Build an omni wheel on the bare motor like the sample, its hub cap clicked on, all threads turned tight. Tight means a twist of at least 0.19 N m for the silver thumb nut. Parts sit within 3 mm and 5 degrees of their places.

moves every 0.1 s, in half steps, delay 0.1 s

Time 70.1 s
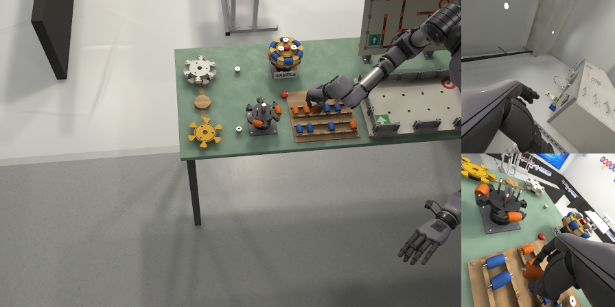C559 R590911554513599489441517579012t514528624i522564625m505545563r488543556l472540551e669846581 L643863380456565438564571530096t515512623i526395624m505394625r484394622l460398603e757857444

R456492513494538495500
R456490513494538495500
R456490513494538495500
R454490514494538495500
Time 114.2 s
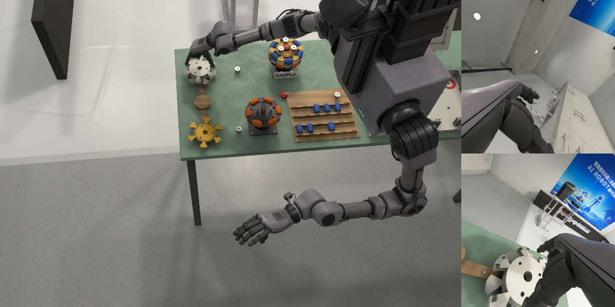C559 R469917617500600500401500517071t515488623i526605625m505544574r489540566l473538559e564833593 L520863393442565451569571512096t515512623i526395624m505394625r484394622l460398603e647857425

R500542500498502501500
R500534500
R500520500501500502500
hold
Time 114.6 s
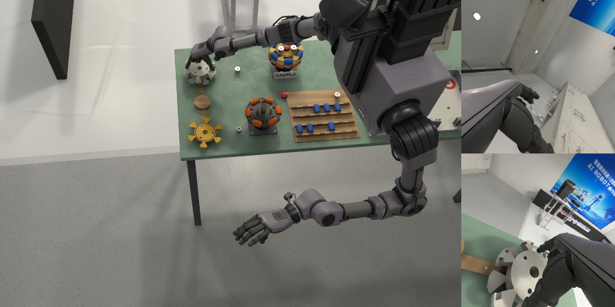C559 R469924618500600499402500517071t515488623i526605625m505544574r489540566l473538559e559836587 L520863393442565451569571512096t515512623i526395624m505394625r484394622l460398603e647857425

hold
Rt500501500i500496501
Rt499505501i499492501
Rt499508501
Rt500508501
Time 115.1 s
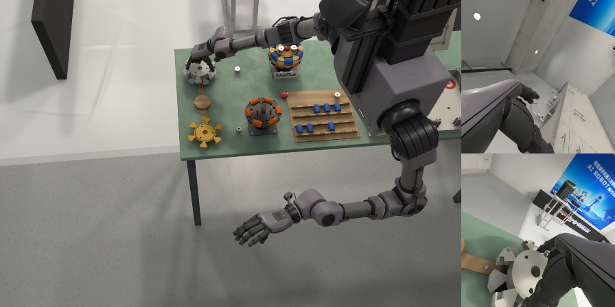C559 R469925617499600500401499517068t515490623i525601626m505544574r489540566l473538559e559837587 L520863393442565451569571512096t515512623i526395624m505394625r484394622l460398603e647857425

Rt500507500i500502500
Rt500509502i499490502m500500499r500500499
Rt500518503i498478502m500500497r500500497l500500498
Rt501526502i497468500
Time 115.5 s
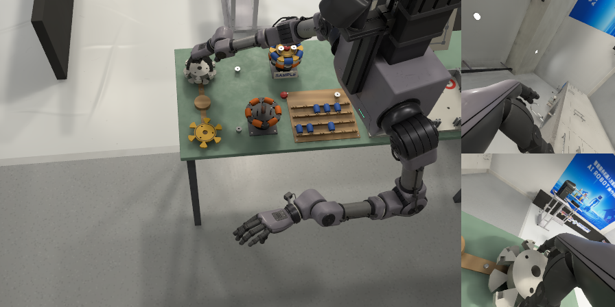C559 R469925617499600500401499517061t515496624i525600625m505544574r489540566l473538559e559837587 L520863393442565451569571512096t515512623i526395624m505394625r484394622l460398603e647857425

Rt502528501i498471500m500500497r500500497l500500498
R501498502m500500497r500500497l500500498
R501494502i498473500m500500497l500500498
R502476499i498473500m500500497r500500497l500500498
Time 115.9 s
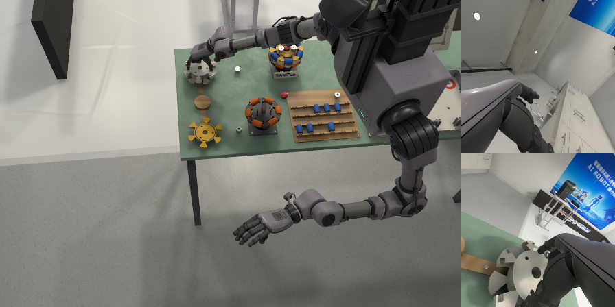C559 R469925617500600500401500517059t513496624i525596626m505544570r489540562l473538557e559837587 L520863393442565451569571512096t515512623i526395624m505394625r484394622l460398603e647857425

R507458493
R528448476500504500500m500500497r500501497l500501498
R550448455500506500500
R568452435500508500500
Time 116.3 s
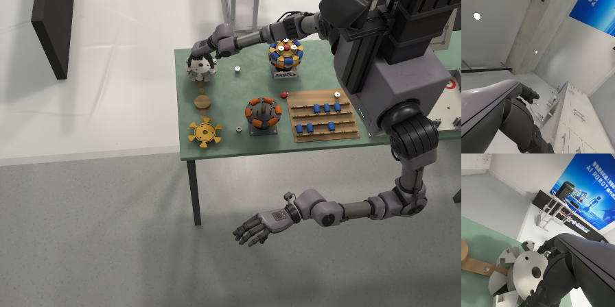C559 R472918616500600500402499518059t513496624i525596626m505544567r489540559l473538555e567834593 L520863393442565452569571512096t515512623i526395624m505394625r484394622l460398603e647857425

R574458426497510499500t505528501m500500497r500501498l500501498
R575460423497512499500
R578462424497512499500
R579464426498512501500
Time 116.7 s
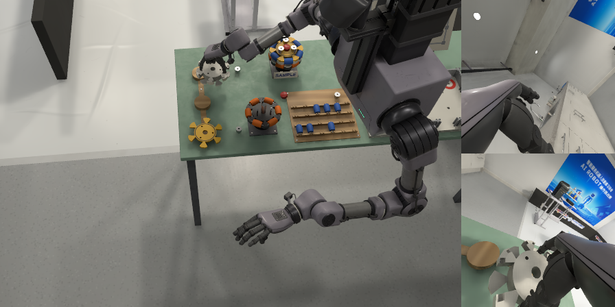C559 R486908601500600501403499525059t514496625i525596626m505544563r488542556l472540552e583824605 L520863393442565452569571512096t515512623i526395624m505394625r484394622l460398603e647857425

R577464427499512498500
R578464424499512498500
R576464425499512498500
R579464426499512498500
